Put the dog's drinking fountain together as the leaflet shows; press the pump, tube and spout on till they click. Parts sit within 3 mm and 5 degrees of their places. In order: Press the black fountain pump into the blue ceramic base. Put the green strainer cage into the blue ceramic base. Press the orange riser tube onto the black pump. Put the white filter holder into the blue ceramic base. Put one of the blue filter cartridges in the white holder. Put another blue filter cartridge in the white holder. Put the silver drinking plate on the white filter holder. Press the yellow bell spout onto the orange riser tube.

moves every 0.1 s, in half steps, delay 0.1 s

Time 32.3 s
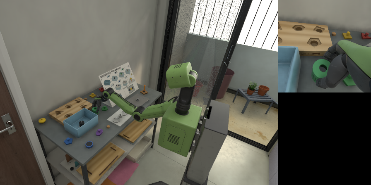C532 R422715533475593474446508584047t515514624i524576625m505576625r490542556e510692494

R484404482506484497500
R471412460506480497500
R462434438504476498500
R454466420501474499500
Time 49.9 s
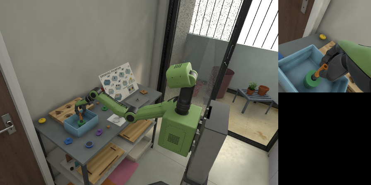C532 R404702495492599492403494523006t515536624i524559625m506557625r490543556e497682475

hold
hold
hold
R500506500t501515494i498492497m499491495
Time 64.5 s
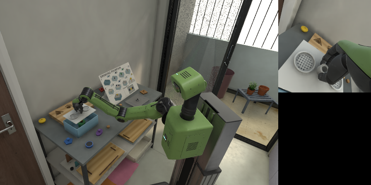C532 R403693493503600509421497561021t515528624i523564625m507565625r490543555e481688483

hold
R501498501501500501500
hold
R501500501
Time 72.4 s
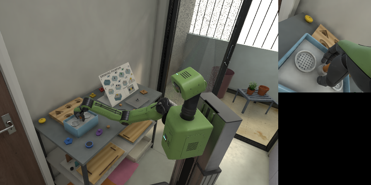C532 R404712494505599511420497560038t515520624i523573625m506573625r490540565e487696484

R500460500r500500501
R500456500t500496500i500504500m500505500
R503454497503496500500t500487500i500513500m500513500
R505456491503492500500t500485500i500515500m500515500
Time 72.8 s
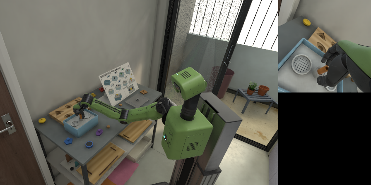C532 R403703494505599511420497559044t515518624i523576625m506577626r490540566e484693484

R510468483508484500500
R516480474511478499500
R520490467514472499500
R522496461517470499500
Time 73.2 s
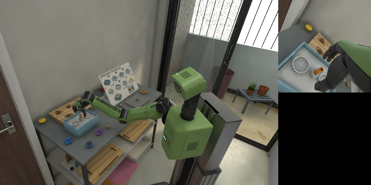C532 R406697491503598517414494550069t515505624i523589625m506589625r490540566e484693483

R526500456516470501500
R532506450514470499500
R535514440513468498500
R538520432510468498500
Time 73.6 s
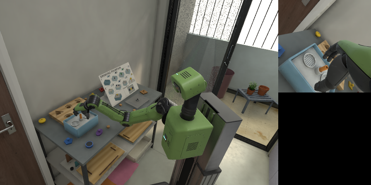C532 R411697482497596529405489528070t515504624i523589625m506589625r490540566e489699482

R540530426503472497500
R540540420497476494500
R537548420493480493500
R532550423488486492500
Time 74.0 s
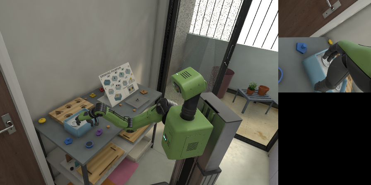C532 R421704465492595530401490504070t515504624i523589625m506589625r490540566e498711474

R524544432487490491500
R517536445488492492500
R514528461493494493500
R510518474496494496500
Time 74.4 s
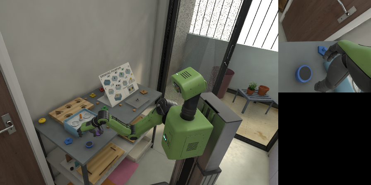C532 R427714452496598522400496497070t515504624i523589625m506589625r490540566e502716465

hold
R501502496
hold
hold
R500516500
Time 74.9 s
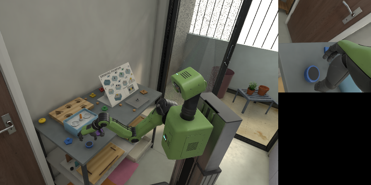C532 R428715449496598520400498495070t515504624i523589625m506589625r490540566e503717464

R500532500
R500540500501498499500
R500542500500496500500t500506500i500496500m500496500
R500538500i500495500m500495500
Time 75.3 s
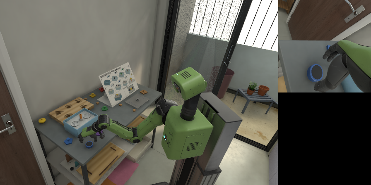C532 R428722449497598521400498493070t515504624i523589625m506589625r490540566e507719465

R501530499500498500500t500506500i500495500m500495500
R501516499i500499500m500499500
Rt501509500i500495500m500496499r500500498
Rt500503500i500498500m500498499r500500499
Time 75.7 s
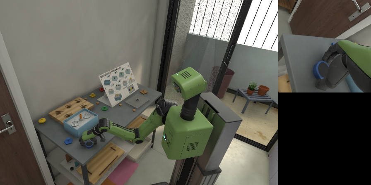C532 R428727449497598520400498492058t515511624i523584625m506584626r490540566e510721465

Rt501509499i500494500m500494499r500500498
Rt500503500i500495500m500496501r500500501
Rt500503500i500495500m500496501
Ri500499500m500499500
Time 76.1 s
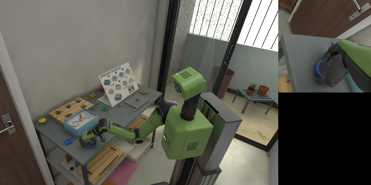C532 R428727449496598520400498492046t515517624i523578625m506579625r490540565e510721465

Rt501511499i500496500m500496499r500500498
Rt501520496i500492499m500493498r500500497
Rt502521496i499490499m500491498r500500497
Rt502521495i499488498m500489497r500500497
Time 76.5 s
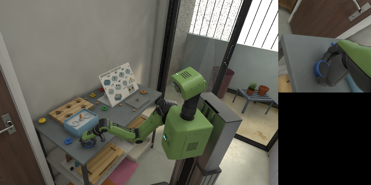C532 R428727449497598520400498492043t515520624i524578626m506579625r490540563e510721465

Ri499487498m500488497r500500497
Rr500500497
Rr500501497
hold
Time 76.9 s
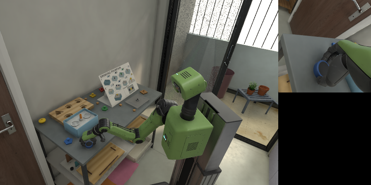C532 R428727449496598520400498492043t515520624i524577625m506578625r490541559e510721465

hold
Ri498489498r500501498
R499500499
hold
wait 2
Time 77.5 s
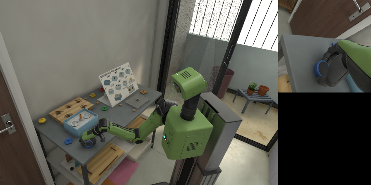C532 R428727449497598520400498492043t515519624i524577625m506578625r490542556e510721465

R500484500
R499468501500502500500
R495450506500506500500
R486436512500508500500
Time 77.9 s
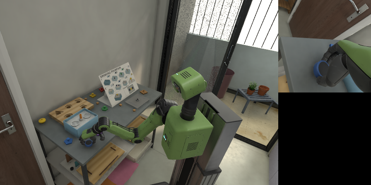C532 R427721450497598520400498494043t515519624i524577625m506578625r490542556e506719465

R474426522501512501500
R463422534501516501500
R455424546501518501500
R449434553501520501500
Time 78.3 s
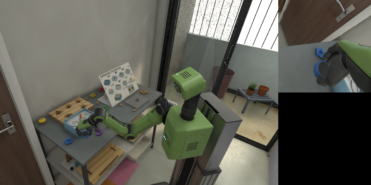C532 R420705456498598521400497505043t515519624i524577625m506578625r490542556e492709467

R443450562501520501500
R440468569500520500500
R436488574500520500500
R438506574500518500500
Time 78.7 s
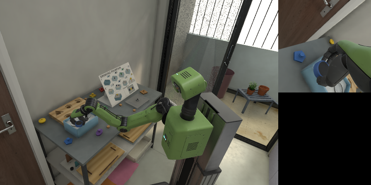C532 R406697471502598521402498521043t515519624i524577625m506578625r490542556e483697472

R451520563500514500500
R463524550500510500500
R475520534499508501500
R484514523499506501500
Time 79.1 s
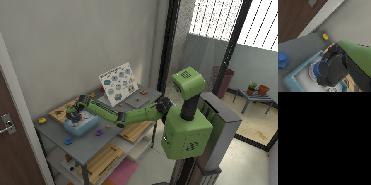C532 R398701481505598520404499529043t515519624i524577625m506578625r490542556e480693474

hold
hold
R500500500t503522495r500501499
hold
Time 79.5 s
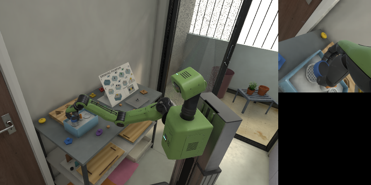C532 R396702483505598520405499531043t516519624i524577625m506578625r490543556e480692475

R500502500500500500500
R501514499500502500500
R501528499497504500500
R501530499
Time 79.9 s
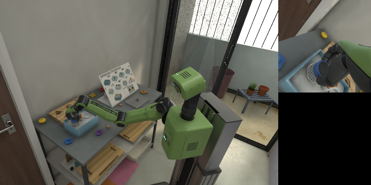C532 R396704483505598519405499531043t516519624i524577625m506577625r490543555e480693475

R500526500
R500518500
R501514499
R500510500
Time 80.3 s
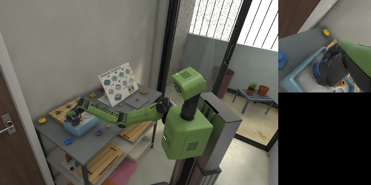C532 R397710483505598519405499532043t516519624i524577625m506577625r490543555e482695475

R500508500
hold
hold
R500502500
R500504500t501517497i499492499m500492498
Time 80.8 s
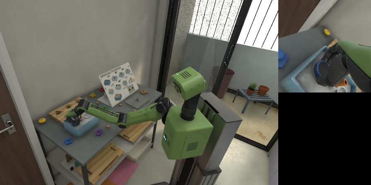C532 R396711483505598519405499532043t516519624i524577625m506577625r490543555e483696475

Rt500506500i500497500m500497500
Rt500499500i500501500m500501500
Rt500498500i500502500m500502500
Rt500498500i500504500m500503500
Rt500497500i500505500m500504500
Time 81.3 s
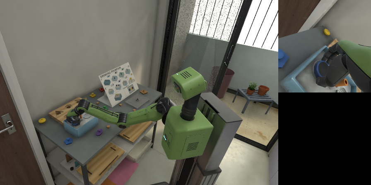C532 R396711483505598519405499532047t516516625i524579625m506579625r490543555e483696475

Rt500493500i500506500m500505500r500498504
Rt499493500i500505500m500502500r500497506
Rt499496500i500501500m500501500r500498508
Rt499499500i500499500
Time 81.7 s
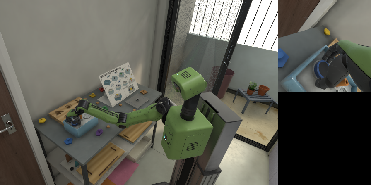C532 R396712483505598519405499532059t515510625i524585625m506583625r490541560e483696475

R500496500i500498500r500500504
R500484500t500501500
R501470499t500495500i500505500m500505500
R507462490503494500500i500506500m500506500r500500501
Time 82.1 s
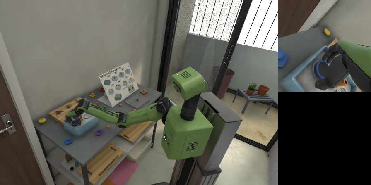C532 R396709483505598519405499532059t515510625i524584625m506584625r490540565e482695475

R513462480506488500500
R524470465510480501500
R536478454513474501500
R546488447514472499500
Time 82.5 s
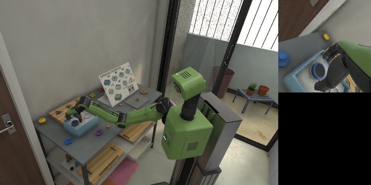C532 R400702478502597525402497521069t515505625i524589625m506589625r490540566e483697474

R552496442513470498500
R557506441513468498500
R562512440513468498500
R568520440513468495500
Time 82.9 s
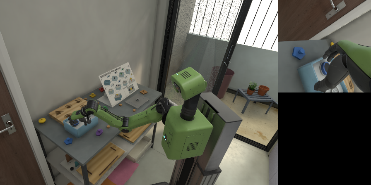C532 R410701468496594533400496501070t515505625i524589625m506589625r490540566e488704472

R575526441511468494500
R578532444508470491500
R580538445507470490500
R580544448505472488500
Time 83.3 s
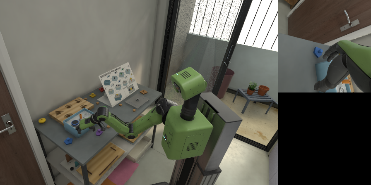C532 R427706456490592539403500476070t515505625i524589625m506589625r490540566e498713467

R578548452504474487500
R579550455502476486500
R576554458501478484500
R575558460499478483500
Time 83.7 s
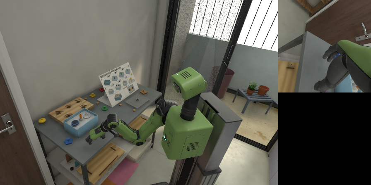C532 R444716446490591540410509457070t515505625i524589625m506589625r490540566e512723461

R573560461498480482500
R571562464498482479500
R569564466498482479500
R566564466498482479500
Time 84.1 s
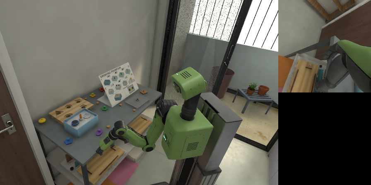C532 R462731438497593538421521442070t515505625i524589625m506589625r490540566e533729453

R565562467498482479500
R557554473498484482500
R547544478498486485500
R533532484498490490500
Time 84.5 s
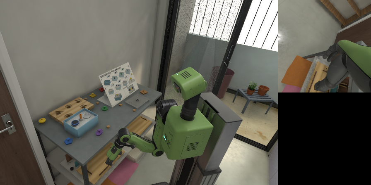C532 R476744432506593537433531432070t515505625i524589625m506589625r490540566e546731447

R521520489498494493500
R510510495
R503502497
hold
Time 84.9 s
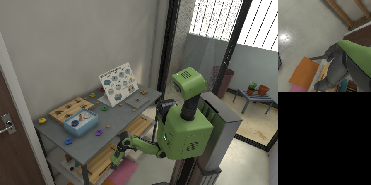C532 R480748430508593537437533430070t515505625i524589625m506589625r490540566e549730445

hold
R500500500
B499500497
B498500491
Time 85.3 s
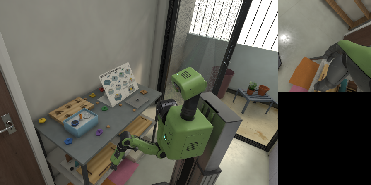C532 R480748430509593536437533430070t515505625i524589625m506589625r490540566e549730445

B496500484
B494500478
B492500473
B491500467
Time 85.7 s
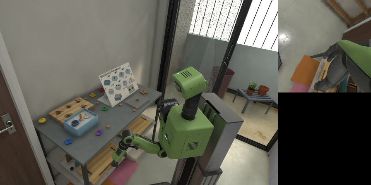C532 R484748436511593536433533434070t515505625i524589625m506589625r490540566e553730448

B490500461
B488501455
B486501450
R501500501 B485501446
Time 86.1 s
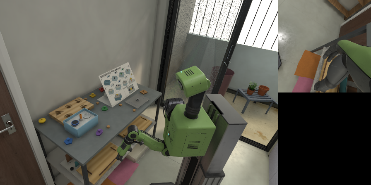C532 R491748447515593534426533442070t515505625i524589625m506589625r490540566e560730450

B484501442
B483501437
B482501433
B481501430
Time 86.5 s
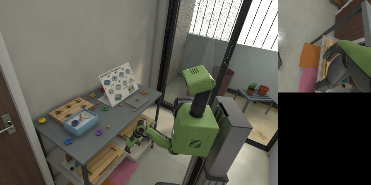C532 R509748465522593530415533459070t515505625i524589625m506589625r490540566e578730454

B480501426
B479502423
B478502420
R501498501 B478502420
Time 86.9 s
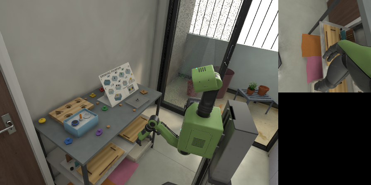C532 R532748480528593525408533480070t515505625i524589625m506589625r490540566e597730453

B478502419
B477502417
R500500500 B477502416
B477502416
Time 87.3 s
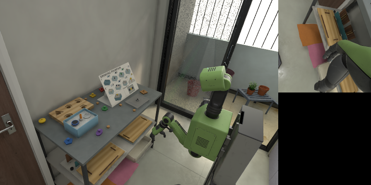C532 R560747490533593517406533504070t515505625i524589625m506589625r490540566e616730447

B477502416
B477502417
B478502418
B478502420
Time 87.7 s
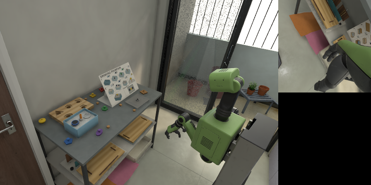C532 R590747492537593508410533528070t515505625i524589625m506589625r490540566e633730436

B479502423
B479502425
B480502428
B481502431
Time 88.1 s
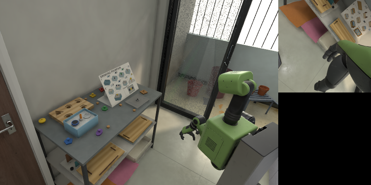C532 R614748488537593500417533546070t515505625i524589625m506589625r490540566e643730427

B483502435
B484502439
B484501443
B485501448
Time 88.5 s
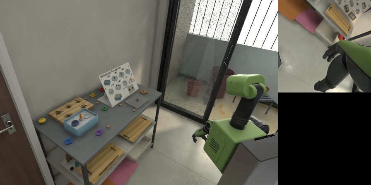C532 R638748479536593492429533562070t515505625i524589625m506589625r490540566e654730410

B487501453
R499500501 B489501457
B491501463
B492501469
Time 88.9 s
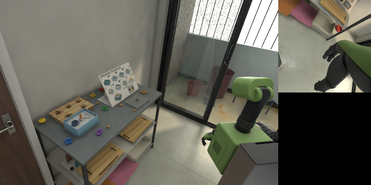C532 R651747471535593487438533571070t515505625i524589625m506589625r490540566e658730401

B493501474
B495501480
B497501486
R499500501 B498501492
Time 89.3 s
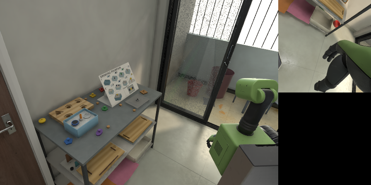C532 R657747467534593485442533575070t515505625i524589625m506589625r490540566e659730396

hold
hold
hold
hold
B502500499
